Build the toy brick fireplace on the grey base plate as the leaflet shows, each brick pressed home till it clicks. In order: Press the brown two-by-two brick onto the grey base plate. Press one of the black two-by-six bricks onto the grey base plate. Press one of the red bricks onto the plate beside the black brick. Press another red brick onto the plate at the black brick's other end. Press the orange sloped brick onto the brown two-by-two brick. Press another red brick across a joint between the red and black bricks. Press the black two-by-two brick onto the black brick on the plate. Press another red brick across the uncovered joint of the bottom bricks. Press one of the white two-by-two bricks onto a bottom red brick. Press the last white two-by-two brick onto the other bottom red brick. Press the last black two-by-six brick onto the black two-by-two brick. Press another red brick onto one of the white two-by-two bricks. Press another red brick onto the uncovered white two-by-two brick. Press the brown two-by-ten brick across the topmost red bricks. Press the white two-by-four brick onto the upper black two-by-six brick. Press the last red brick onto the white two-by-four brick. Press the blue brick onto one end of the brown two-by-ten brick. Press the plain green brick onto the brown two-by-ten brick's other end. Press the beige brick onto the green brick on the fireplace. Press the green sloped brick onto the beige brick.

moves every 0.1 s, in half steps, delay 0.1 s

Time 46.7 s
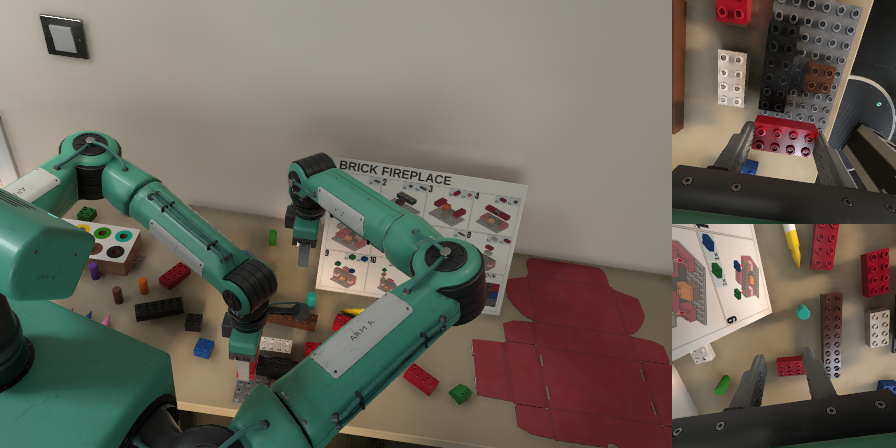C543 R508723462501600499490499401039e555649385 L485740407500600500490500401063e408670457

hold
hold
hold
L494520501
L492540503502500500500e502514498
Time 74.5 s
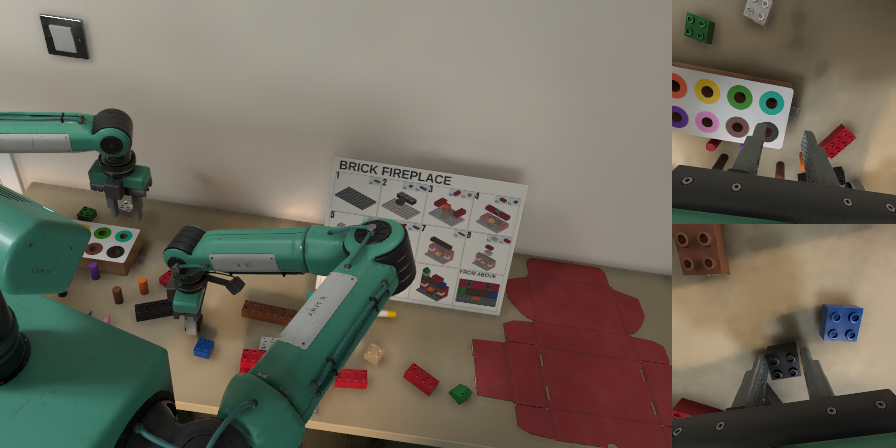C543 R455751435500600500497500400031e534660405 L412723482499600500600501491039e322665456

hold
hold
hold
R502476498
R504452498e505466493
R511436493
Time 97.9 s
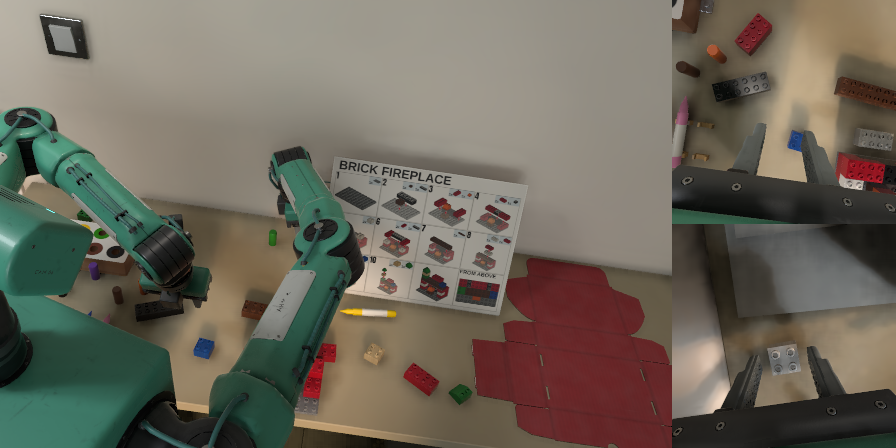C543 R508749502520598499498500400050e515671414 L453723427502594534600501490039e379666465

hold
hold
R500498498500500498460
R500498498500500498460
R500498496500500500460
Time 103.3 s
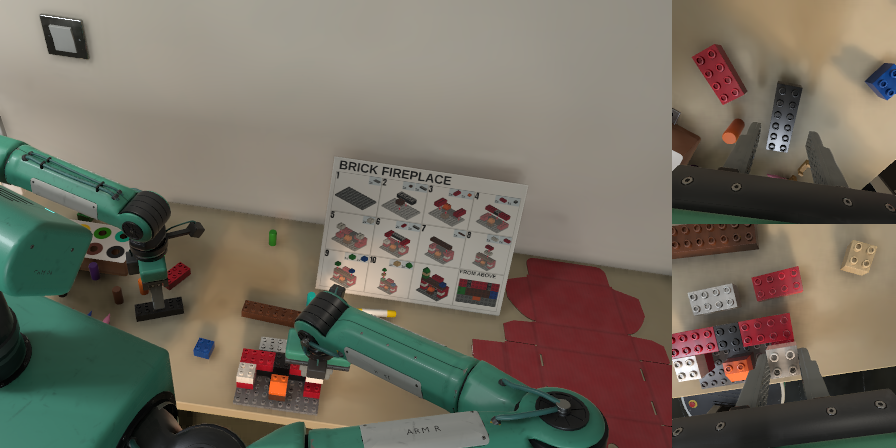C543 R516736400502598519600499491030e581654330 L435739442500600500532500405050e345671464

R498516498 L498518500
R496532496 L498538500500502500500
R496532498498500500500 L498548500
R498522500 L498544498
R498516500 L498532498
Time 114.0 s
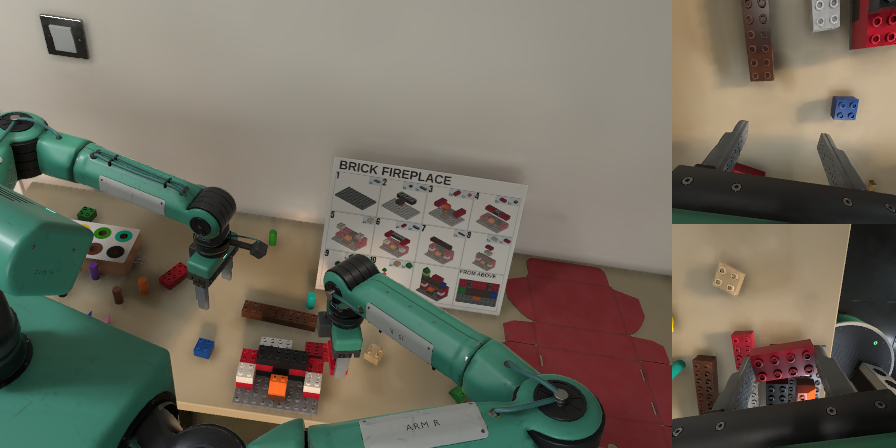C543 R522731404501600500504500400062e579652338 L461734446501600500458500409076e366670466

R468506497500522502500 L418514570502518500500e413498494
R486504497500512502500 L424512563502516500500e423502491
L433512556500516502500e437502492
Re498504502 L452510541500512502500e457502494
L470504525500506500500
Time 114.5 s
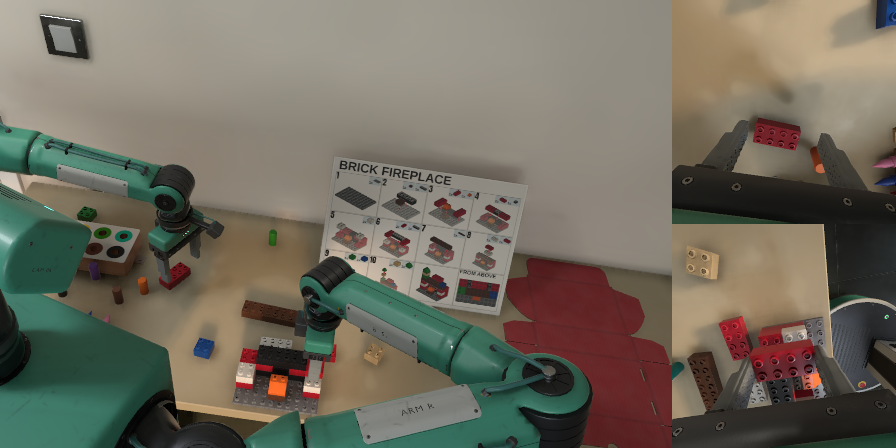C543 R516732404500600500490500400062e579653340 L442738462500600500445500417076e349670465

L485500509
L494504501
hold
hold
hold
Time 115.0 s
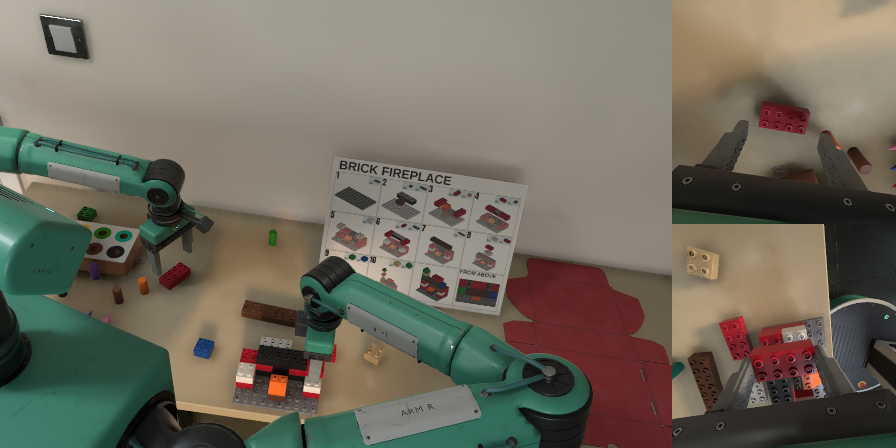C543 R516732404500600499490499400062e579652340 L439739466500600500443500418076e345670464

L498498498500502500500
R498506498 L498510498
R500522498500500498500 L500528498502500500500
R500530498 L500542498
R498528498 L500546498
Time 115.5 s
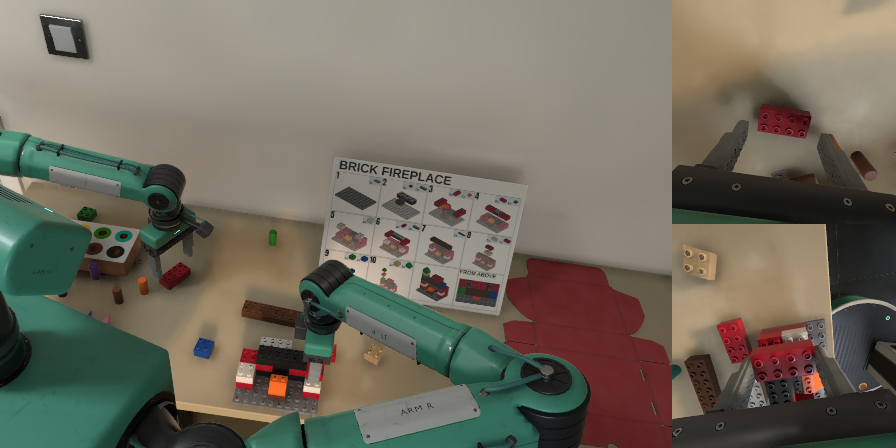C543 R516736404501600499490499400062e579654342 L439744466500600501442501419076e346673464

R498520498 L500540498
R498516498 L500528498
R498508500 L498514498
R498502498 L498504498
hold
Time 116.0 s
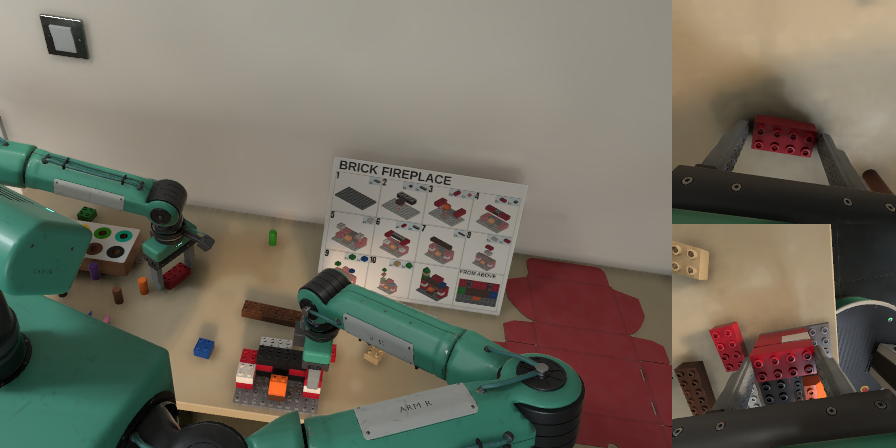C543 R516739404501600499490499400062e579655343 L439751466500600501442501419076e346676464

L500500500500500500460
L500498500500500500460
L500498498500500500460
L498498498500500500490
L498498498500500500490
L498498498500500498490
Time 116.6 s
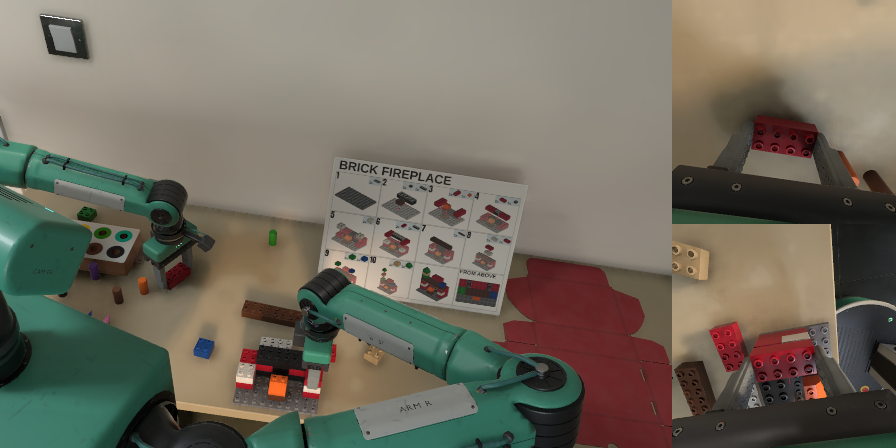C543 R516739404501600499490499400062e579655343 L439751466500600501442501419063e346676464

hold
L500498500500500500500
L500498500
hold
hold
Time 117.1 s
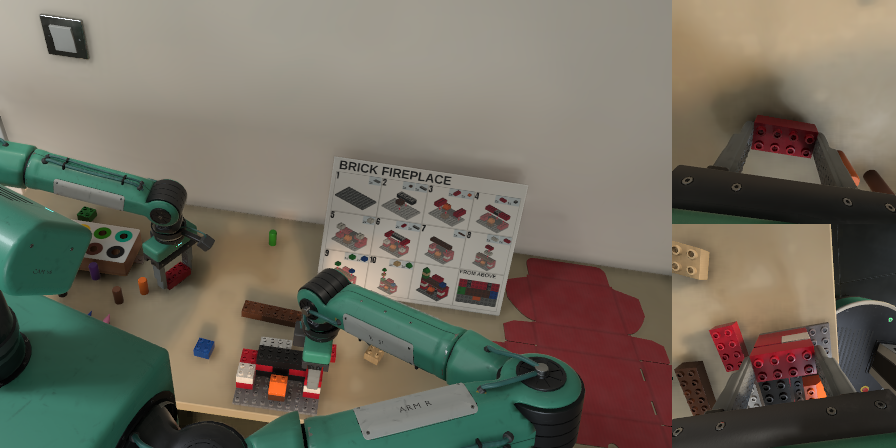C543 R516739404501600499490499400062e579655343 L439751466501600500442501419063e346676464

R500510498
R500518496
R499524494498500500500
R499528494
R499526494
hold
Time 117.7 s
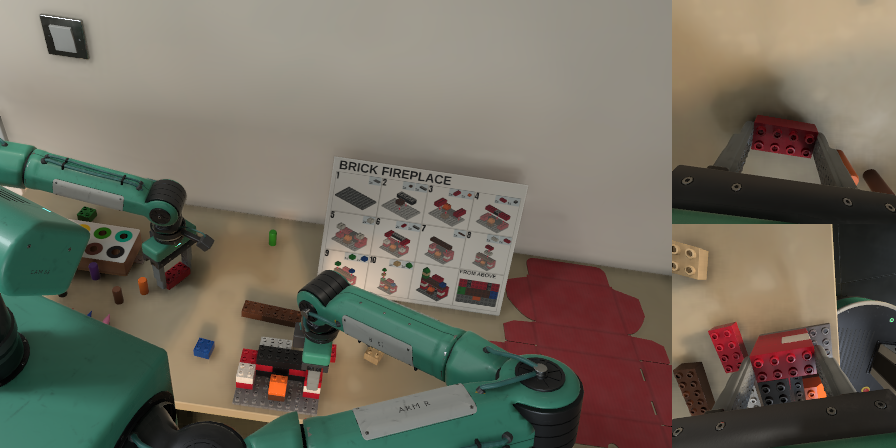C543 R516740404501600500491500400062e579656343 L439751466501600500442501419063e346676464

hold
R500512496 L500476500
R500502498500500500500 L502452498e498472502
R498500498 L507436489500498500500
R498500498500500500510 L514436479500494500500
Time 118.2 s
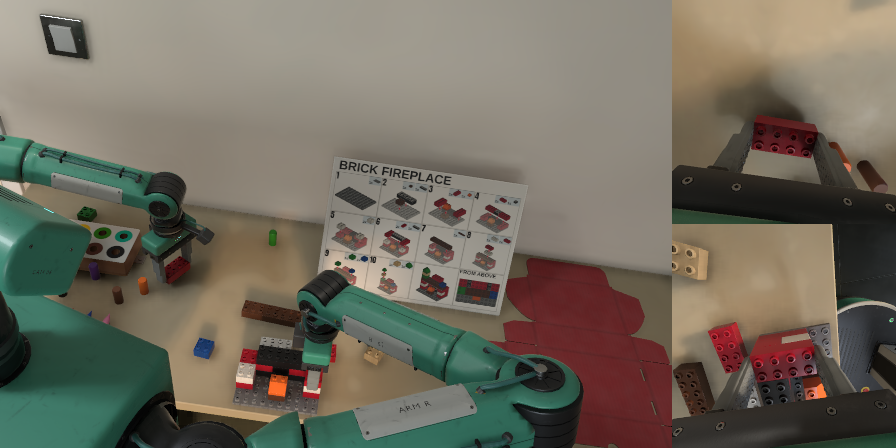C543 R516740404501600499491500400062e579656343 L439743465501600500443501418063e346672464

R498500498500500500508 L529446461500490500500
R498496498 L543456444500486500500
R500484498 L554468431500482500500
R502472500e500484496 L559476426500482500500e569488510
R509464505500504500500e499480494 L557484426500482500500e575490507
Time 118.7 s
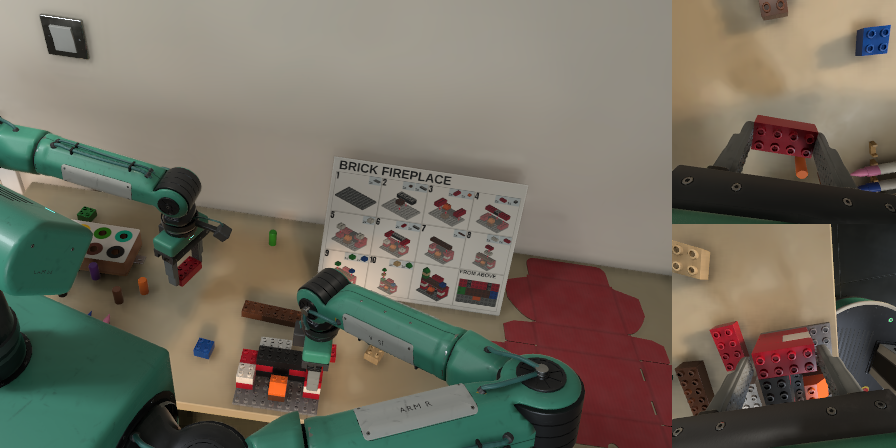C543 R516738404501600499491500400070e579655342 L451732450500600501454501411063e359668466

R520460516500508500500 L557488424500482500500
R537464533500516500500 L557490424498480498500
R557470547500524500500 L557492426498480498500
R570474558500528500500 L557496426500482500500
R574478563500530500500e497492508 L559496426500482500500e587498490
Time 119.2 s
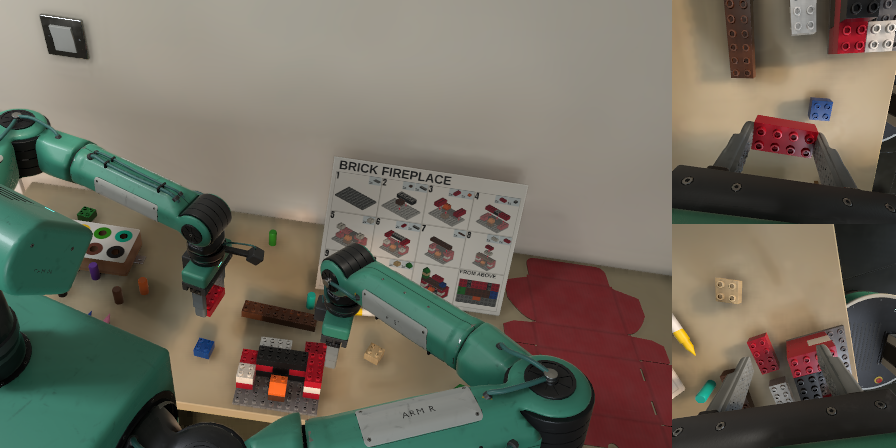C543 R529729414501600499474499403070e579652340 L467730430500600501471501404063e380668465

R576482565500530500500e494490519 L559498424500480498500e587498484
R576482565500532500500 L557498424500482498500
R576484563500532498500 L552502429500484498500
R576488563500530498500 L546504437500484500500
R572488562500528500500 L534504455500488500500
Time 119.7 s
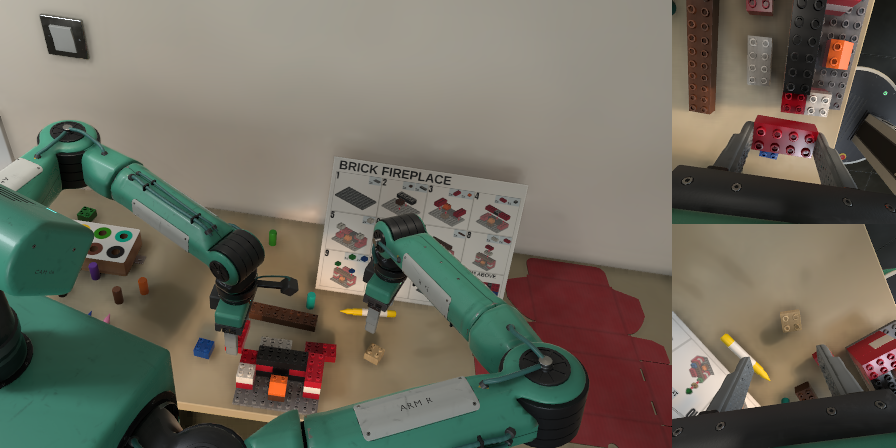C543 R550725431500600498447498415070e577651346 L482731410500600501487501401063e402668459

R563490552502526500500 L520506474500492498500
R544492538502520498500 L507504487
R524492524500512498500e490494525
R509494511 L496498498
R502496502
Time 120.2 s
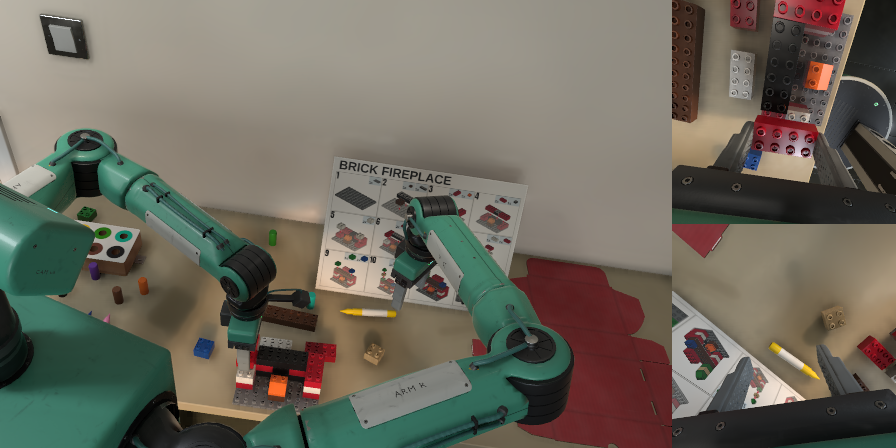C543 R562723440500600498435498424070e575650351 L485732407501600501491501400063e406669458

hold
hold
L496516498500500502500
L496530498500500504500
L498530498
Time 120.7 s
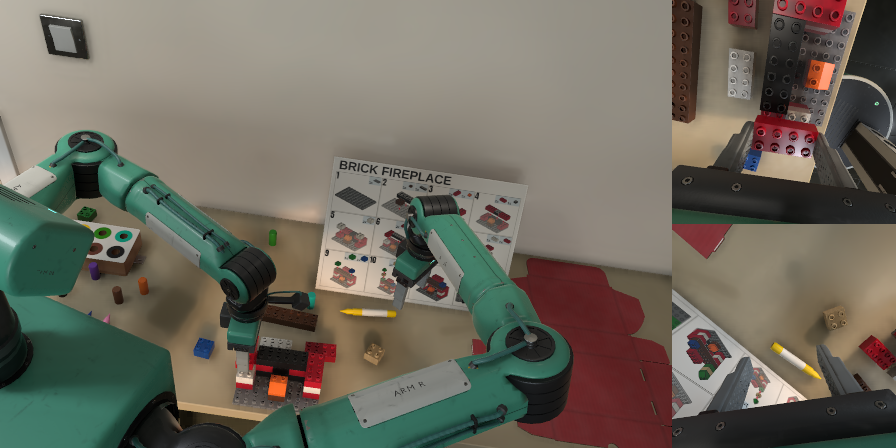C543 R562723440500600498435498424070e576650351 L484734407500600501491501400063e406670458

L500524498
L500518498
L498512498
L498506498
hold
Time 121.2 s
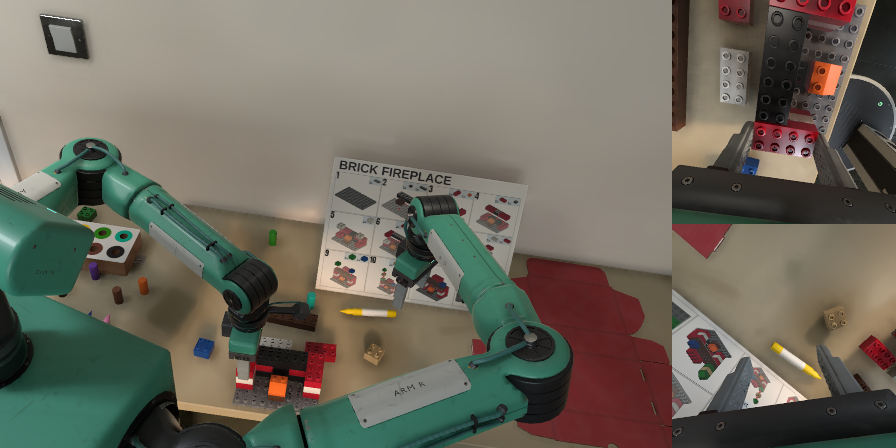C543 R562723440500600498435498424070e576650351 L485739407499600501491501400063e407674457

hold
L496512498e500502500
L494520499
L494526499500500502500
L492530499
L492528499
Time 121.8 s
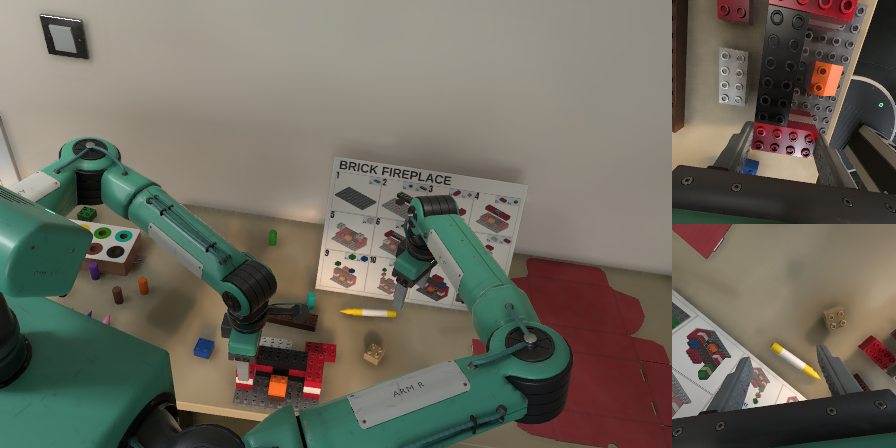C543 R562723440500600498435498424070e576650351 L485740407499600501491501400063e407673457

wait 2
L496514498500500502500
L498504498500500500500
L498500498
L498500498500500500510
L498500498500500500508
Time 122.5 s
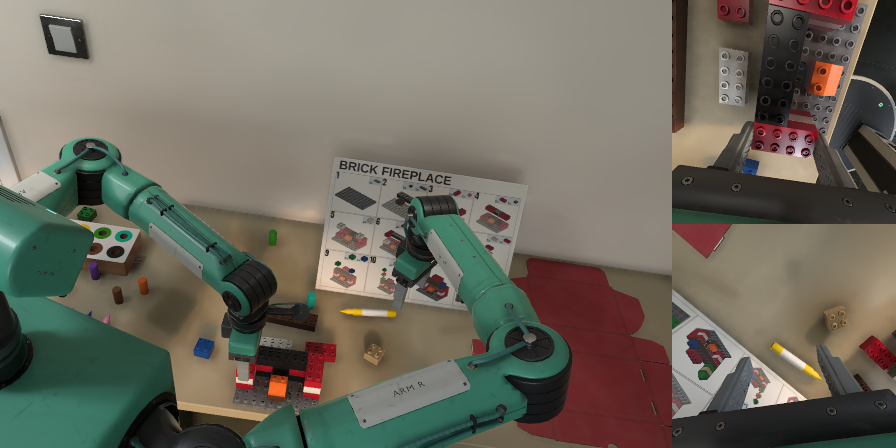C543 R562724440500600498435498424070e575651351 L485740407499600501491501400063e407674457

hold
hold
L498496498
L498484500
L498470502
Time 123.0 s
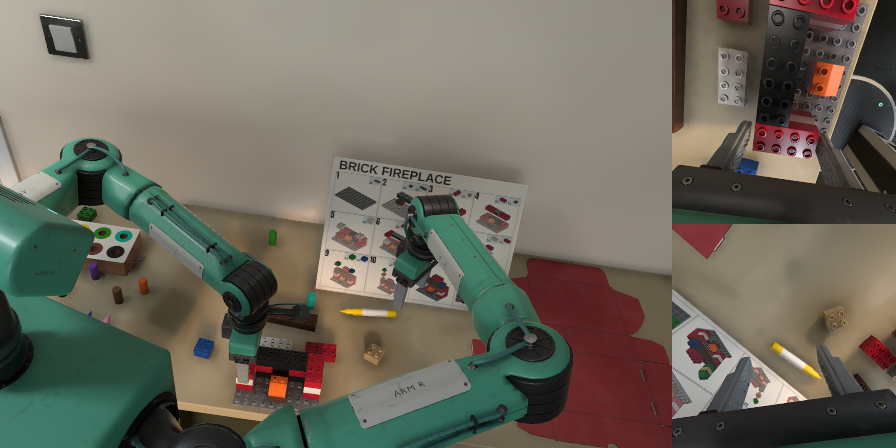C543 R562723440500600498435498424070e576650351 L485740407499600501491501400071e407673457

L501462508
L504462520500502500500
L512472541
L517486557500504500480
L523496570500506498500e488494505
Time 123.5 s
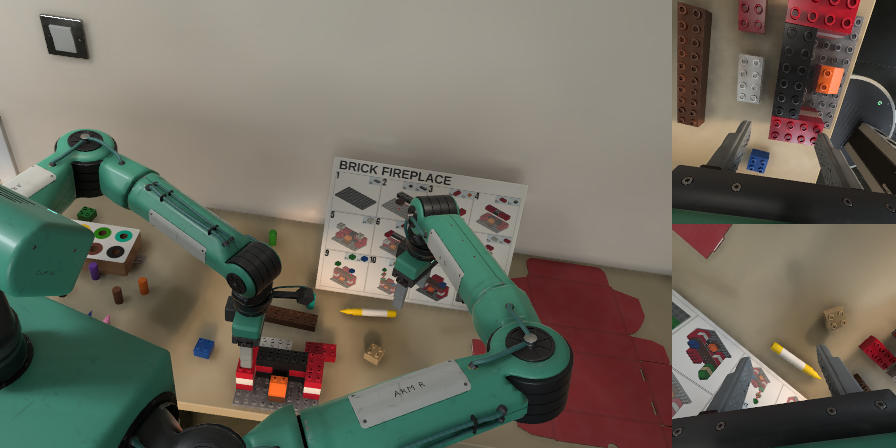C543 R562723440500600498435498424070e576650351 L487732413499600501489501401071e405669458

L525504578500506498500
L526512580500504500500
L525518576500504500500
L525522572500504500500
L522522564500504498500
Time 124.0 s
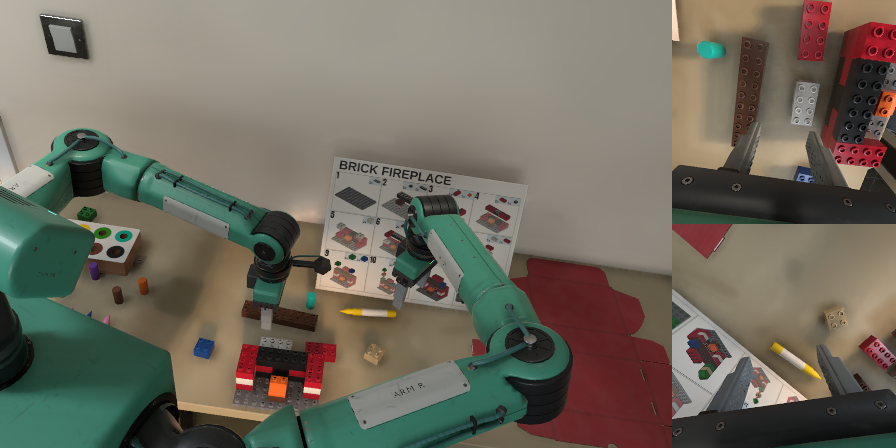C543 R562723440500600498435498424070e576651351 L495735434499600500484500401051e405671458

L514520547500504498500
L507514528
L503508510
L500502502
hold
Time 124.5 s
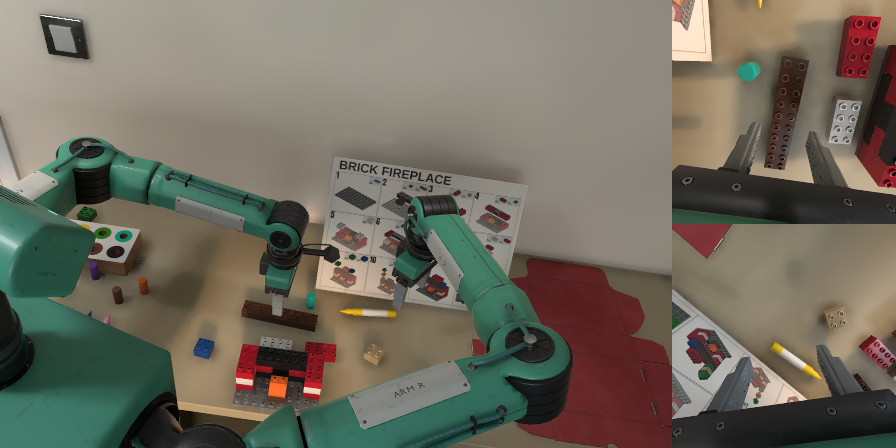C543 R562723440500600498435498424070e576651351 L498739443500600500482500402051e406674458

hold
L496518498e504504498
L496538498
L498546498
L498544498
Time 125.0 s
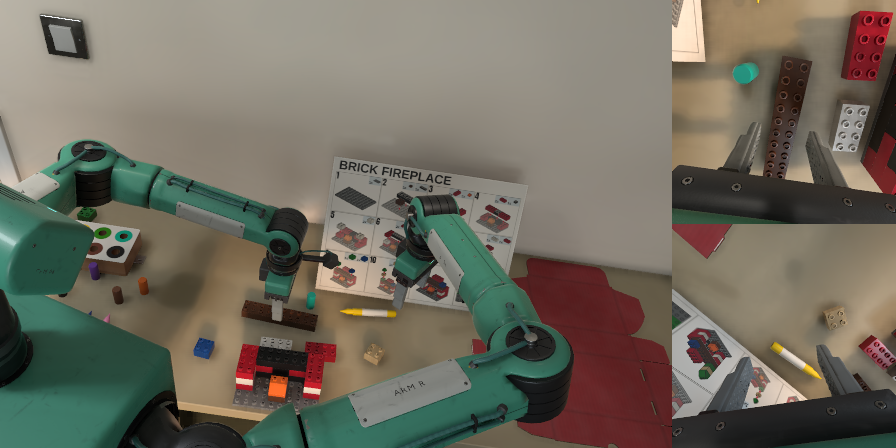C543 R562723440500600498435498424070e576650351 L498744443500600500482500402051e406675458

L498532498502500500500
L498518500
L496508498
hold
hold
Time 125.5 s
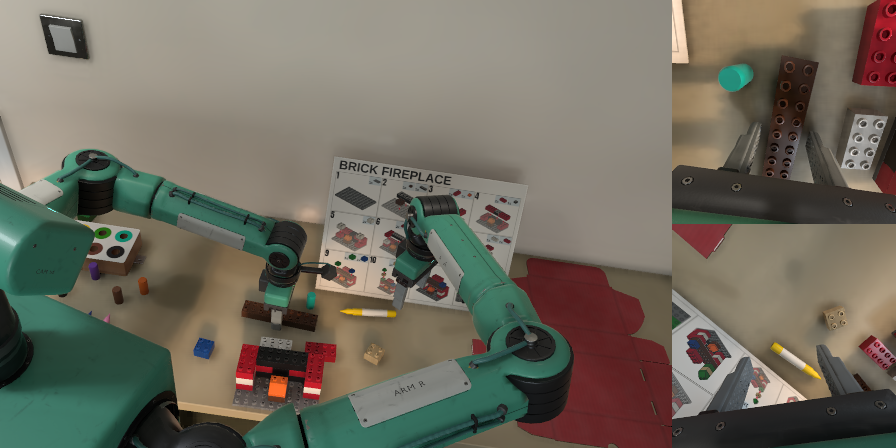C543 R562723440500600498435498424070e576650351 L498751443500600501482501402051e406680457

L498498500500500500460
L498498500500500500460
L498498498500500500460
L498498498500500500490
L498498498500500500490
L498498500500500500490
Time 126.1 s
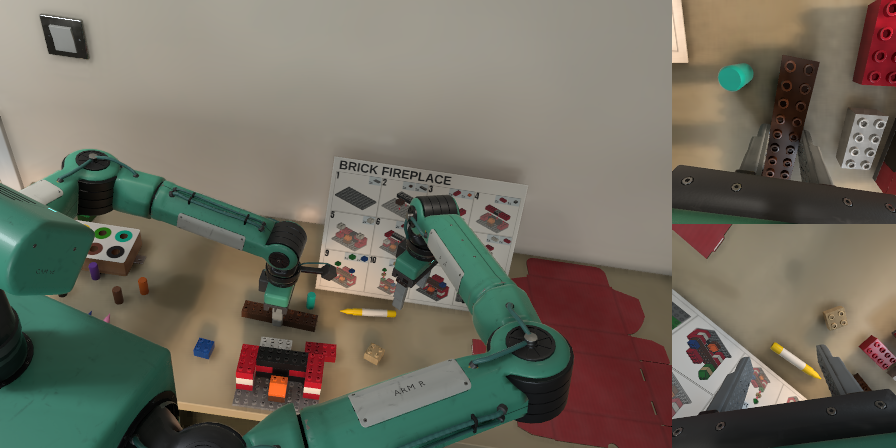C543 R562724440500600498435498424070e576650351 L498751443500600501482501402031e406680457

hold
L498498498
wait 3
L498476500
L498452498
L499436488
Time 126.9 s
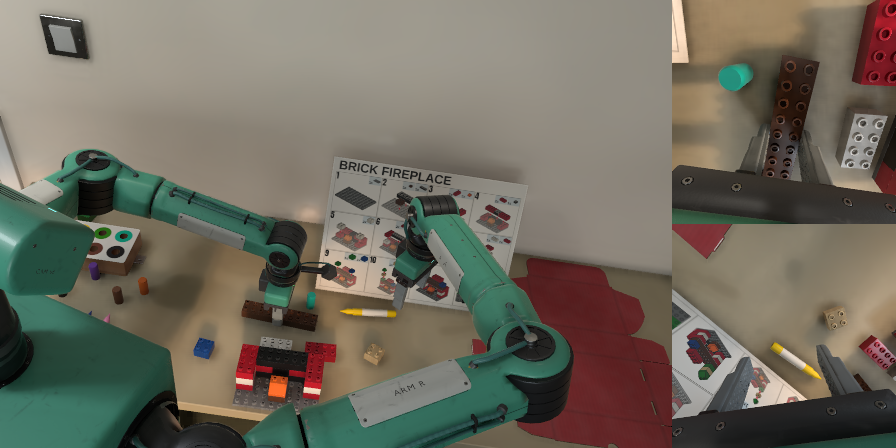C543 R562724440500600498435498424070e576650351 L498748443500600501482501402030e406677457

L500436476500498500500e502462502
L502442454
L504452431500496500500
L504462417500496500500
L504470411500494500500
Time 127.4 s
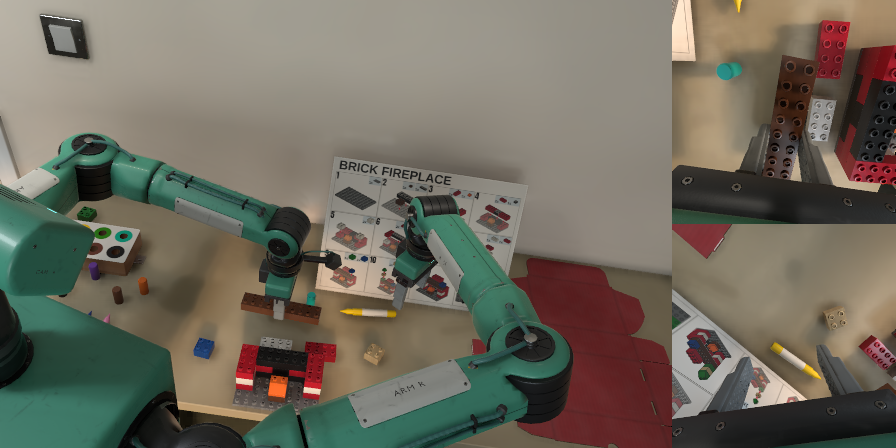C543 R562724440500600498435498424070e576650351 L499733431500600501485501401030e409670456

L503482407
L504490409498496500500e538496480
L504496415498496500500
L503500421500496500500
L501502444500496500500
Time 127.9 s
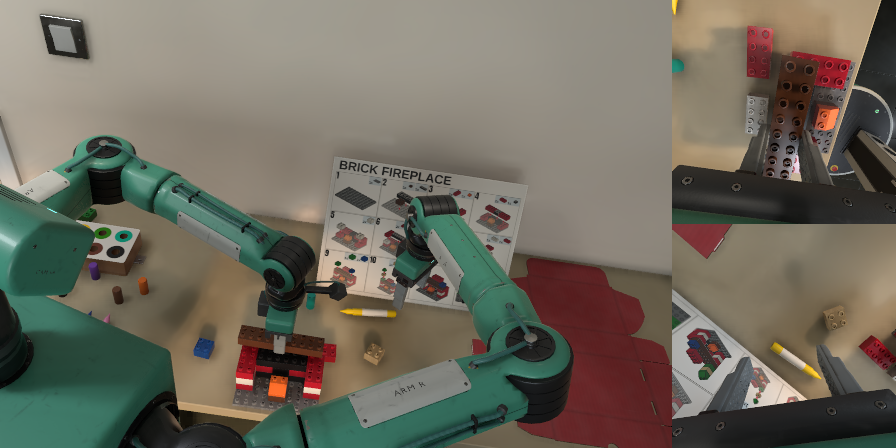C543 R562723440500600498435498424070e576650351 L500730410499600501489500401030e417668452

L499502466
L499502484
hold
hold
hold
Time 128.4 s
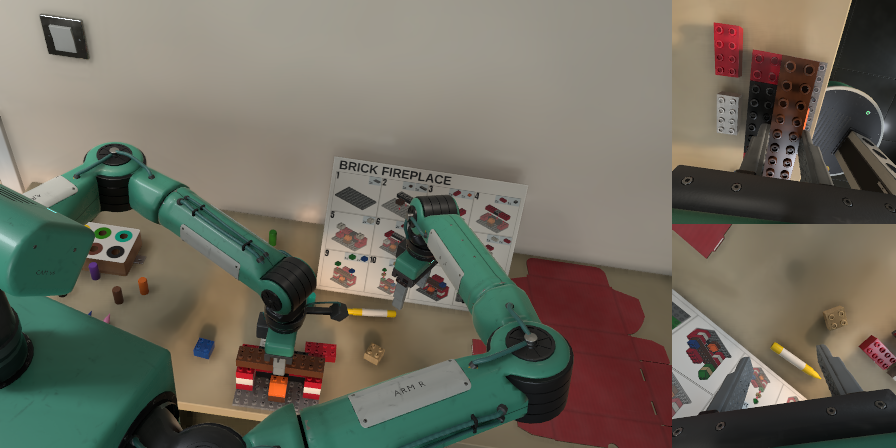C543 R562724440500600498435498424070e575650351 L500731401499600501490500400030e421669450

L498506496
L498514496500498500500
L498516496
L498512498
L498506500
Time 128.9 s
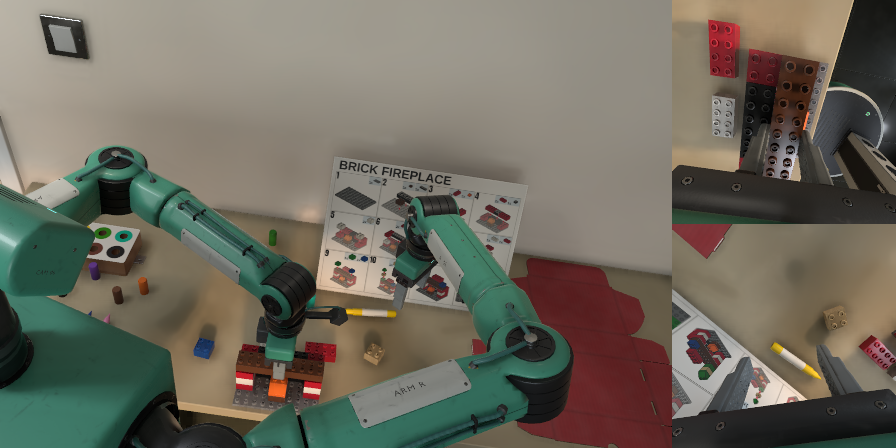C543 R562724440500600498435498424070e576650351 L500734401499600500491500400031e421671450

L496502500
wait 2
L496510500
L496520500
L494526501
L494528501500500502500
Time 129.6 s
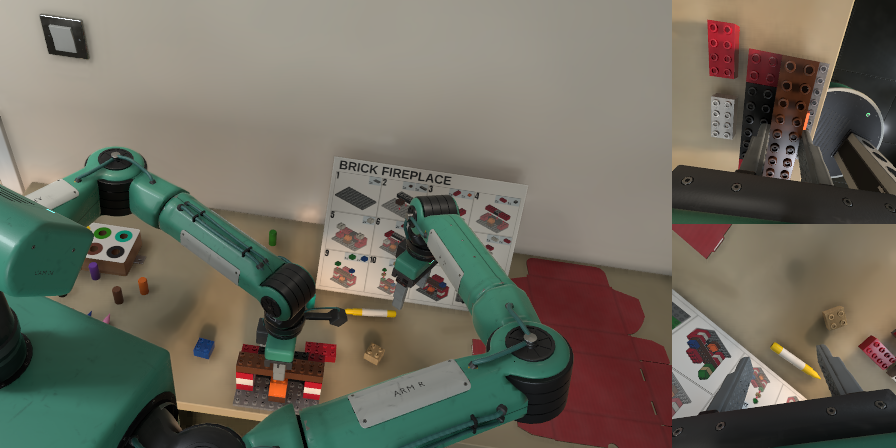C543 R561723440500600498435498424070e575650351 L500735401500600501491501400031e421672450

L494528501
hold
hold
L496514500
L498502498500500500500e500498500
L498500498e500496500
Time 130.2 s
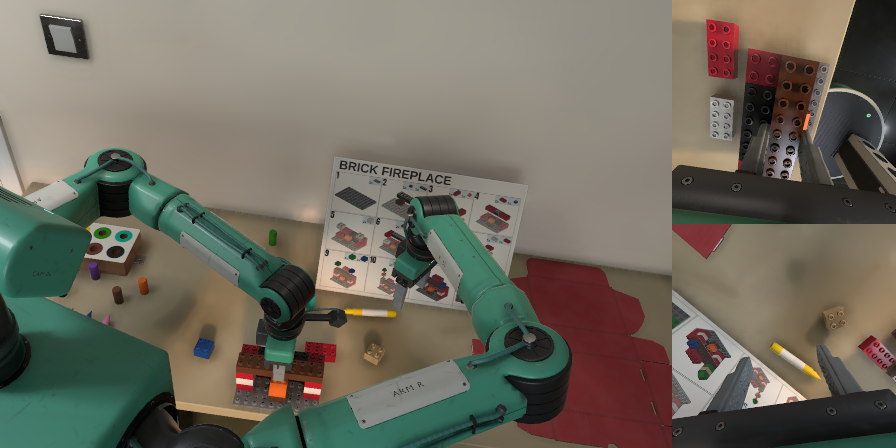C543 R562724440500600498435498424070e575650352 L500735401500600501491501400031e421672450

R496496498502498500506 L498500498500500500510e500498500
R492498497502492500500 L496500498500500500509
R487500495500484500500 L496496498
R477502492500474500500 L498482498
R467504489500466500500 L496470500
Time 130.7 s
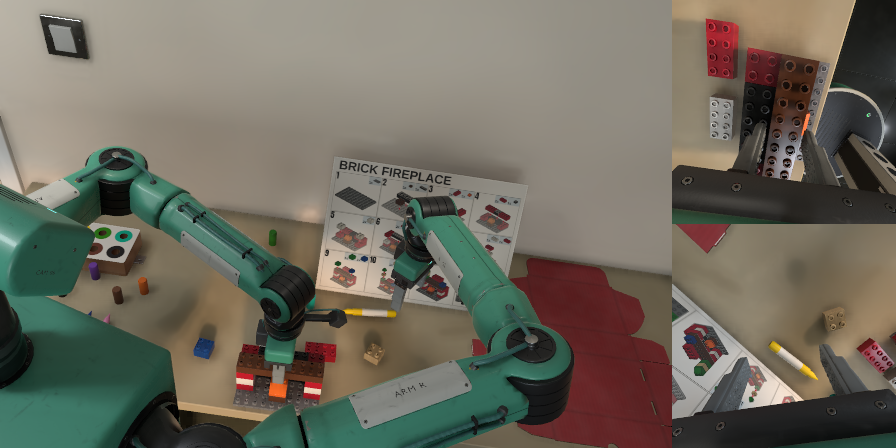C543 R561724440500600498440499420076e576650351 L500735401500600501491500400039e421671450

R461506488500462498500 L489462509500498500500
R457506488500460498500 L478458520500494500500
R455508488500460500500 L459466538500490500500
R457508486500460500500 L443474556500486500500
R457508486500462500500 L430480569500482500500e415484540
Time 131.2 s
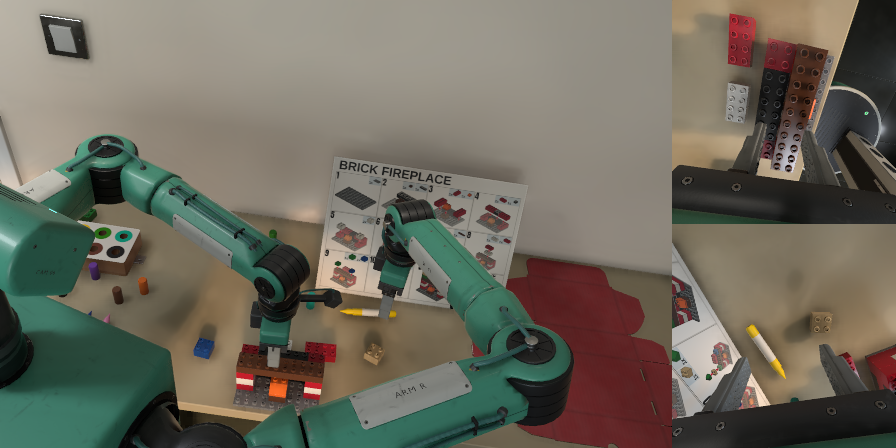C543 R550726437501600498474499403076e576652351 L495726407500600500497500400039e411666455

R455508486500462500500e497500508 L424486573500480500500
R457508486500462500500e497496508 L422490573500480500500
R457506488500462500500 L423492575502480502500
R457510486500462502500 L423498575500480502500
R457508488500460502500 L423498575500480502500
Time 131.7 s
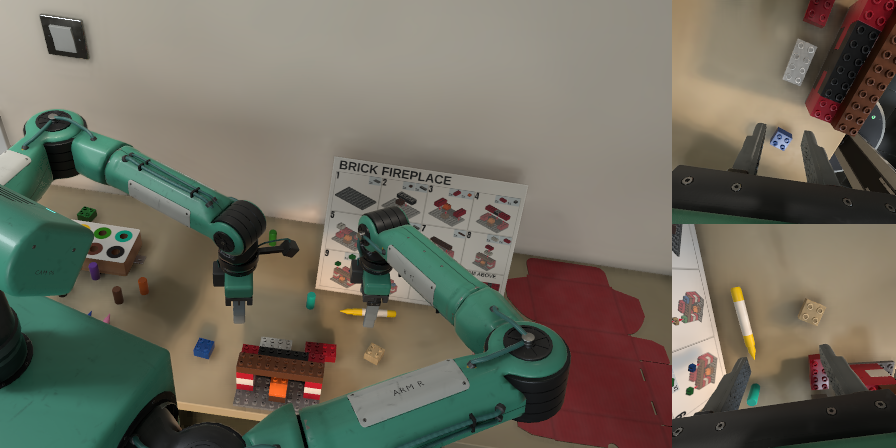C543 R538729434501600499510499401076e575652353 L475723428500600501515501401039e386664464

R457510486500460500500 L421498576500480500500
R455508486502462500500 L423498575500478500500
R455508486502462500500 L423500575500478502500
R457508486500462500500e492498519 L423500575500480502500e416496500
R457508486500462500500 L423500575500480502500
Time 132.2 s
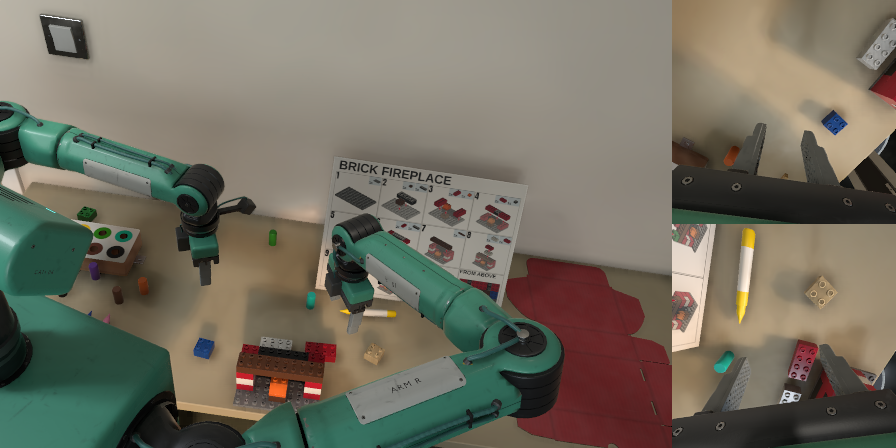C543 R527732431501600500546500411076e574653356 L455723449499600500534500406039e360664466

R457508488500462500500 L424498573502480500500
R457510486500460500500 L428500569502482500500
R457510486500460500500 L435500562500484500500
R457508486500462500500 L454500544500488502500
R459508486500462500500 L472500527500492502500
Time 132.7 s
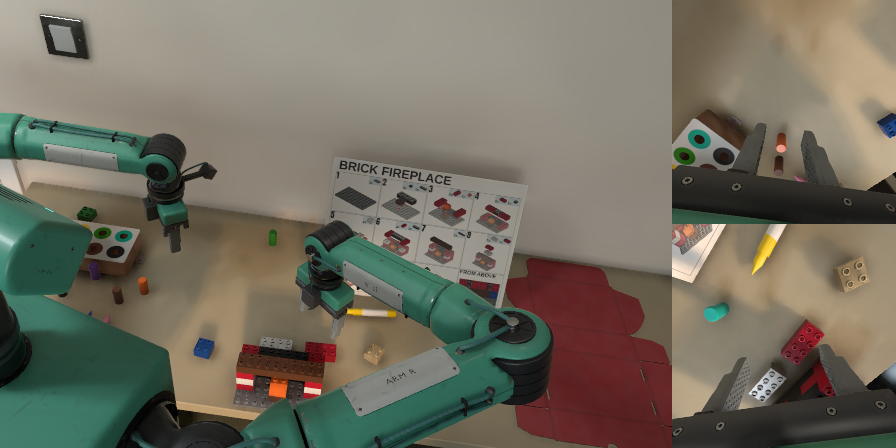C543 R516735427501600500575499433076e572654360 L437723468499600500550500413039e343665463

R459508486500462500500 L487498511
R459508486500462502500e486500525
R457508486500462502500 L500498498
R457506486500462500500
R461506488500460500500
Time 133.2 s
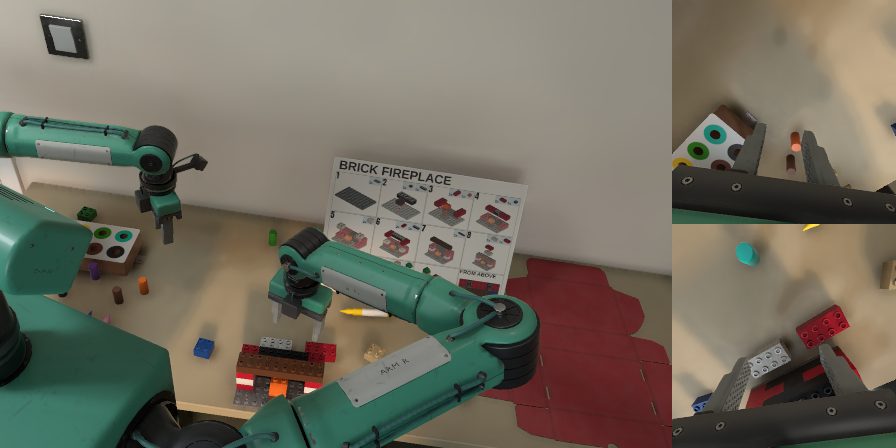C543 R504737424500600500593500464076e570654366 L434723470498600500551501414039e341665463

R467506489500462500500
R473506490500470500500
R483504494500478500500
hold
R498498498
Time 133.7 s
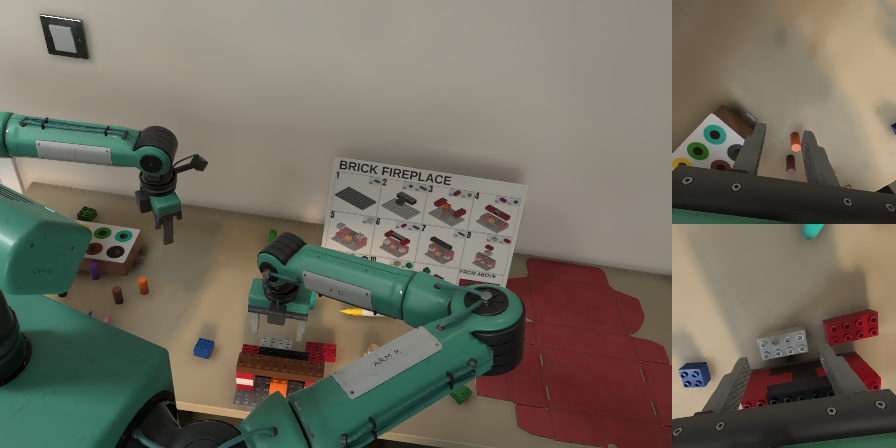C543 R497739422500600500600500492076e568655370 L434723470498600500551501414039e341665463

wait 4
L500498498
hold
hold
R500520498 L500498498
R500540498500498498500
R500548498
